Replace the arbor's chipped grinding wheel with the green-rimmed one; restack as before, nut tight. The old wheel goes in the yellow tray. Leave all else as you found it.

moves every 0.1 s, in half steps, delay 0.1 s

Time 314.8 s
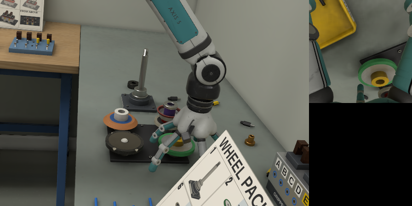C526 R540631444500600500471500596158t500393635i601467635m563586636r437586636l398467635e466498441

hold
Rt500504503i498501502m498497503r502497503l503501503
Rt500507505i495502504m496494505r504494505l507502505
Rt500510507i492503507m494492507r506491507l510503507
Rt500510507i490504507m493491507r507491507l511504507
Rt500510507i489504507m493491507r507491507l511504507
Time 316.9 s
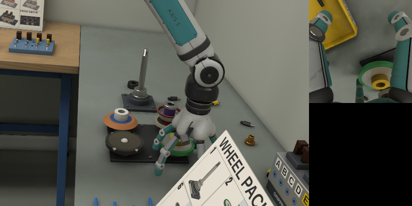C526 R540632444500600500471500596158t500414647i581474647m556573644r445572644l419474647e466499441

R498496506m488501502r512501502
Rm487500503
Rm486499503r513500502
Rm485499504r514500503
R498494504m484498504r515500503
R498482504m483498504r516500503
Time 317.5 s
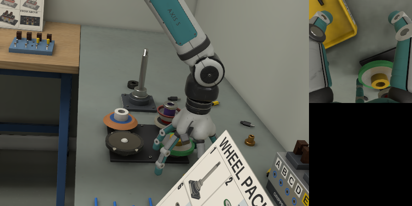C526 R540632444500600500470500596158t500415647i581474647m556572645r445571645l419474647e466499441

R496466504m482498503r517499503
R496446506m481498503r518499503
R493430512m480498503r519499503
R487420525502504500500m479497503r520498503
R480416541m478497503r521498503
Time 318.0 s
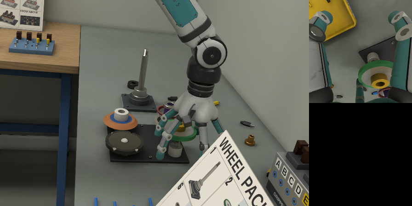C526 R539617448500600500472500596158t500415647i581474647m555571645r445571645l419474647e461489443

R475422557502504502500m477497503r522497503
R470430569502506502500r523497504
R466438578502506500500m476497504r524496504
R464444582502506500500m475497504r525496504
R461452584502506502500m474496504r526495504
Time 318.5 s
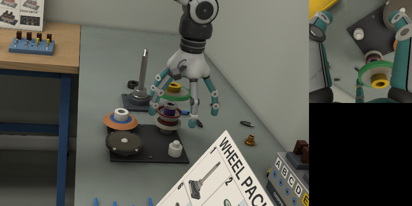C526 R531599467501600500477500597158t500415647i581474647m555571645r445571645l419474647e450476451

R461458586502508502500m473496504r527495504
R461462588504508502500m472496503
R461466590504506500500r528494504
R461470590502506500500m471495503r529494504
R459474590502506502500m470496503r530494504
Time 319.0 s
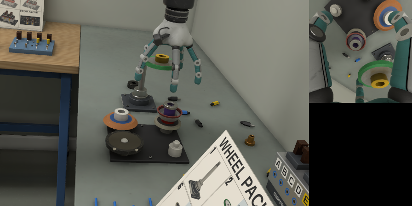C526 R520590492500600500483500599158t500415647i581474647m554570646r445571645l419474647e441471460

R461478588504504502500r531493504
R463482584504504500500m469496503r532493504
R468490570m468496503r533493504
R473496557502502500500m467496503r534493503
R482500537r535492503
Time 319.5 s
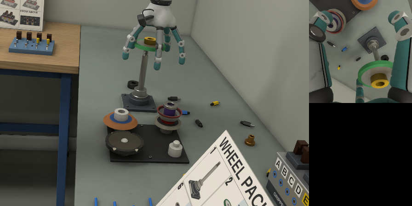C526 R512587512500600501487499599158t500415647i581474647m554570646r445571645l419474647e437470467

R489502521m466496503r536492503
R496502508m465495503
R498498502m464495503r537493503
Rm463495503
Rm462494502r538493503
Rm461494502r539493503
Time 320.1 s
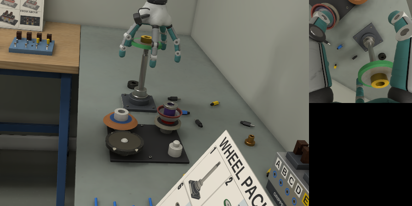C526 R510588517500600501487499599158t500415647i581474647m554570645r446570645l419474647e437471470

R500498496504502500500m460494502
R500504494506502500500r541492503
R501510490508500500500m459494502r541492502
R501514490510500501500m458494502r542492502
R500516492m457494501r543492502
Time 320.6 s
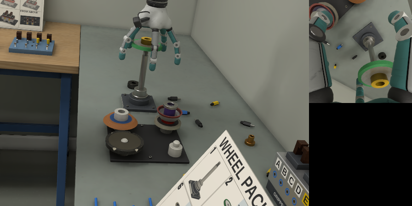C526 R510591516500600505488495599158t500415647i581474647m554570646r446570646l419474647e437471469

R500520494504500500500
R500526496m456494501r544492502
R500526498m455494501r545492501
R498526498m454494501r546492501
R498528498
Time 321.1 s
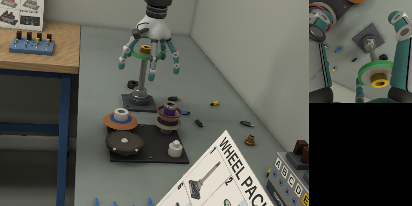C526 R510598515499600507488493599157t500415647i581474647m555569646r447569646l419474647e440474470

R500532498r547493501
R498534498m453494501
R498538496r547493500
R498540496m453493501
R500542496m452493501
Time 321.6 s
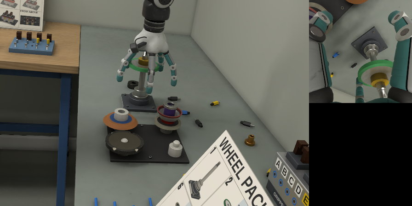C526 R510609516499600506488494599157t500415647i581474647m555569646r447568646l419474647e444479472

R500546496m452492501
R498550496
R498550496r547493500
R498546498m451491501
R498534496r548493500
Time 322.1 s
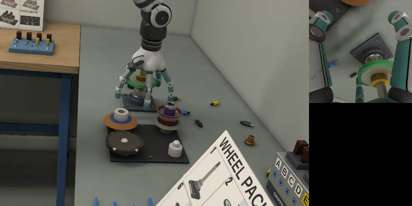C526 R510623516499600506488494599157t500415647i581474647m555568646r447568646l419474647e449487475

R500522496r548493500
R500508496
Rm451491500
Rr548492500
hold
Rt500498500i502499500m451492501r547494501l498499500
R500500496t500494499i505498499m453496503r545497502l495498499
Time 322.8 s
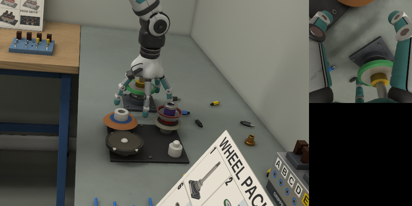C526 R510626516500600507488493599156t500415647i581474647m554568646r446568646l419474647e450489476

R500502494t500491497i508497497m457500502r542501501l492497497
R500504494t500490496i510497496m460504501r539505501l491497496
R500506494t500489494i511497494m464508499r535510498l490497494
R498506496t500489493i511497493m468513497r530514496l489497493
R498506498t500489492i511497492m473516494r524516494l489497492
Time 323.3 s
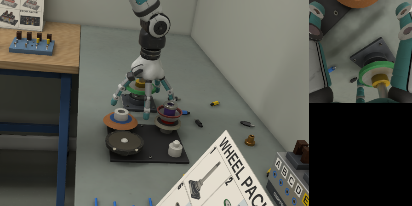C526 R510627514499600508488492599158t500399640i596469640m555575644r446577643l405469640e451489475

R498504500t500491492i510496492m478519493r519517493l489496492
R500502504t500494495m480518493r517516493
R500500508m483517493r517515493
R500498508t500499499i502500499m484514494r515512495
R500498504m485511496r513508498
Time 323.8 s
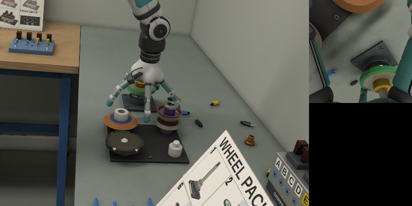C526 R510629513499600507488493599158t500389632i605466633m555592634r446593634l395465633e452490475

R500498504m487509498r511507499
Rm489508498r510505499
R500496508m490506499r509503500
Rm491504500r508502501
Rm493500501r505500501
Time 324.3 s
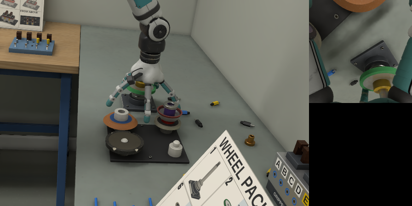C526 R510629514500600507487493599158t500389632i606466633m553600631r447599632l395465633e452490476

Rm496498502r503498502
Rm497497503r501497502
Rm499497502r500497502
Rm500496503r499496502
Rm501495503r498496502
Rm502496502r497496502
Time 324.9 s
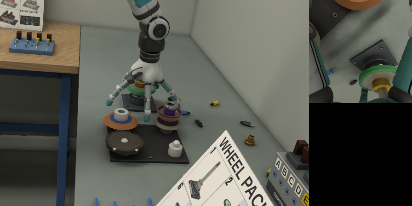C526 R510629515500600507487493599158t500389632i606466633m555596633r444595633l395465633e452490476

Rm502496502r495497501
Rm503496501r493497499
Rm505496501r493497499
Rm507497499
hold
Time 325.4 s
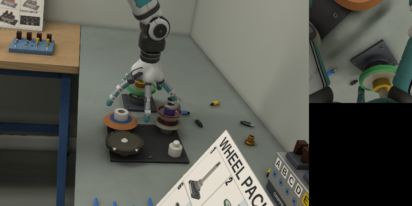C526 R510629514500600507488493599158t500389632i606466633m562590634r436590633l395465633e452490476

hold
Rm501501499
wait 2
R498482498
R498464498500504500500t500500501i499500501m500499501r501499501l501501501
R492442500500522502500t500504503i496501502m498496502r502497502l504501502
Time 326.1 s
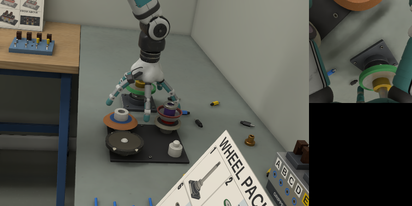C526 R510628514499600507488493599158t500389632i606466633m565590633r435590633l395465633e451489475

R482428499500544504500i493502505m496493505r504494505l507503505
R470432500498560504500t500501501i500500499m500500499r500499500l501500500
R456446500498564504500t500501501i499500500m499500500r500499500l500500501
R448464501498566504500m500501500
R446476499498566506500i499500501
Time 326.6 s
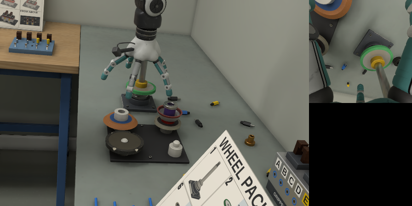C526 R503611515500600506536494593158t500392635i602467635m563587635r437586635l398467635e440475472

R444488499498566506500l501500500
R446496497498568504500
R446502495498568504500
R446506493498566504500
R448512493498566502500
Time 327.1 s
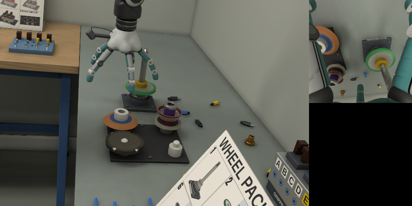C526 R488609515500600504585498553158t500393635i602467635m563587636r437586635l399467636e433469473

R450516489498568502500
R453520485498568502500
R455524482498566502500
R463530472500566502500
R478536461500566502500
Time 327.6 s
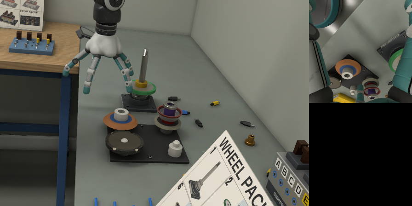C526 R476614512500600502600500498158t500393635i602467636m563587636r437586635l399467636e430468474

R503534452498564500500
R525528447498560500500
R532520454498546500500
R530510468500530500500
R515502483500514500500
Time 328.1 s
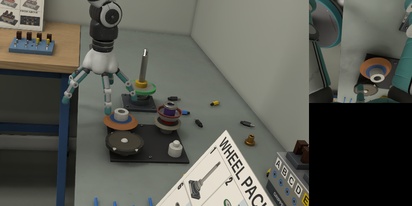C526 R478623499500600500581500442158t500393635i602467636m563587636r437586635l399467636e437472471

R504500492
hold
hold
hold
hold
R500498496
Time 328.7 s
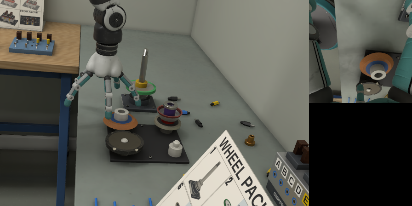C526 R480624498500600500579500439158t500393635i602467636m563587636r437586635l399467636e438472471

R500498494
R500498494
hold
hold
R502512496
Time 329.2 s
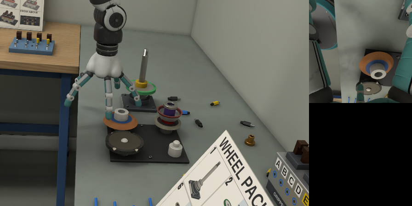C526 R480624498500600500579500439158t500393635i602467636m563587636r437586635l399467636e438472471

R504524494
R506530494
R506528494
R504524494
R502518494
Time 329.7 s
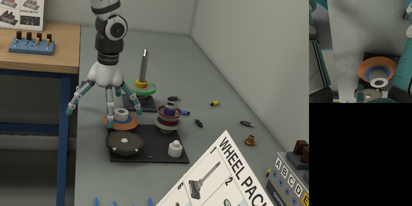C526 R481630497500600500579500439158t500393635i602467636m563587636r437586635l399467636e442476472

R502510496
hold
R500498498
Rt500501501i498501501m498497502r501500500l502501501
Rt500505504i495502504m496494505r503497503l505502504
Rt500508506i492503506m495492507r504494506l508503506
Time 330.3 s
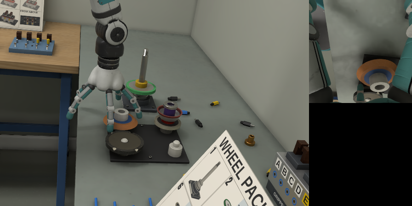C526 R482633496500600500579500439158t500395637i600467637m561584638r438585636l400467637e443478473

Rt500510507i490503507m494491507r506492507l510503507
Rt500511506i489504507m493491506r506491507l511504507
Rt500511505i489504505m493490504r507491506l510504505
Rt500509503i490503503m499500500r506491504l509503503
R498500498500502500500i498500502m501502499r499502499l502501502
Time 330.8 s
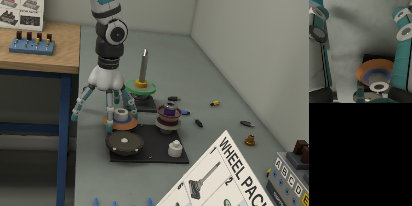C526 R482632496500600500579500439158t500411646i584473646m555574645r444575644l415473646e443478473

Rt500503501i498500501l503501501
Rt500495498i493502502m498498501r502499501l507502502
Rt500504501i477508504m488485506r512485506l523507504
Rt500517504i462513503m478471508r522470508l538512503
R498498498t500528505i454515498m470461506r530460506l545515499
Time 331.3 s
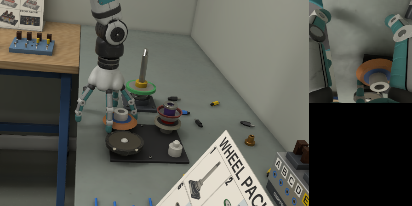C526 R482632496500600500579500438158t500419648i563480650m554570646r445571645l437480650e444478473

Rt500492497i519494496m496499501r505498501l481494496
Rt500486497m497502500r505501501
Rl466489496
Rt500497499m494500501r507499502
Rm492498502r508496503
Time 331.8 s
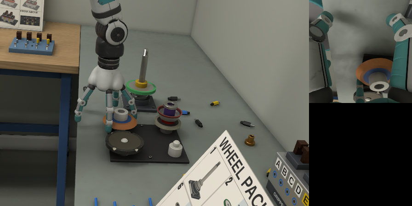C526 R482633496500600500579500438158t500415647i580474647m555572645r445573645l420474647e443478473

Rt500499500m491497503r509495503
Rm490496503r510494503
Rm489495503r511493504
Rt500501500m488494504r512493504
Rm487494504r513492504
Rm487493504r513491504
Rm486493504r514491504
R498496500m485492504r515490504
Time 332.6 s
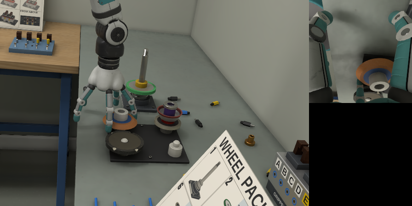C526 R482633496500600500579500438158t500415647i581474646m555572645r446572645l419474647e443478473

R498482498m484492505r516490505
R498466500m483491505
R498444502m482491505r517491505
R500428508m482491504r519491504
R505414518m481494503r518494503
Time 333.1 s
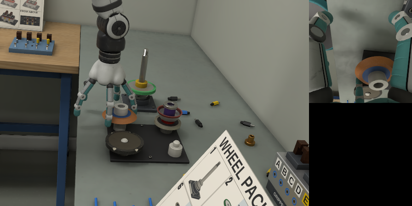C526 R482624497500600501579501438156t500415647i581474646m554568646r446566647l419474647e438471469

R508406532
R512406547r518496503
R515414559498500498500m481496503
R518422569m480497503r521499503
R520428577r522500503
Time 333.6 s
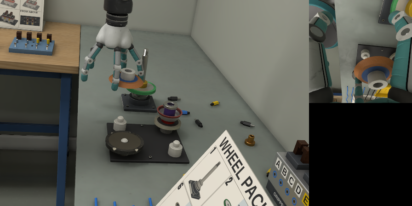C526 R485600509501600500579499438154t500415647i581474646m553566647r446564647l419474647e427464468

R520438583m479498503r520499503
R521448587r521499503
R521460587m478498503r522499503
R522470583500500498500m477498503
R516488569m476498502r523499502
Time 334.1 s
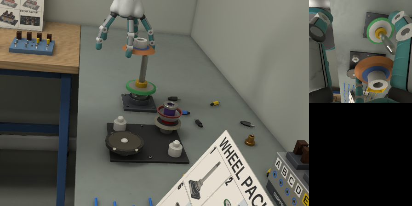C526 R491586533501600499579499438156t500415647i581474646m554568646r446567646l419474647e428469477

R513502553m476499502r524499502
R508512530m475499502r525499502
R503516512r526499503
R502510502m474498503r527498503
R500502498m473498503r528498503
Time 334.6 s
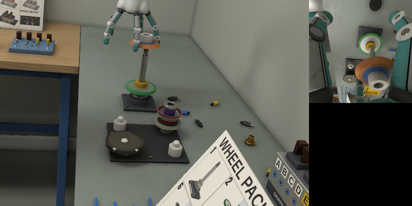C526 R494589544501600499579499438158t500415647i581474646m553569646r446569646l419474647e431474482

hold
Rm471496503r529497503
hold
R504498492502498504500m470496503r530496503
R507502490506498508500m469495503r531496503
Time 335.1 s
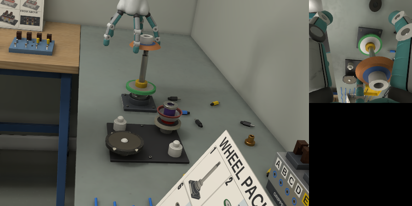C526 R494589544501600500579499439158t500415647i581474646m554571646r446571646l419474647e432474482

R506512492506500506500
R502520494m468495502r532495502
R498524496m467494502r533495502
R498524498m466494502
R500524498r534494502
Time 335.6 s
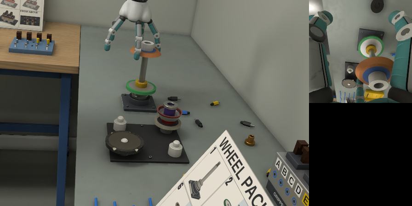C526 R495595543496600503579504439158t500415647i581474646m553570645r447570645l419474647e434477483

R500526498m465494502r535494502
R498530498498500496500
R498532498494500492500m464494503r536494503
R496536498492500492500m464494502r537493503
R498536498494500492500m463494502r538493503
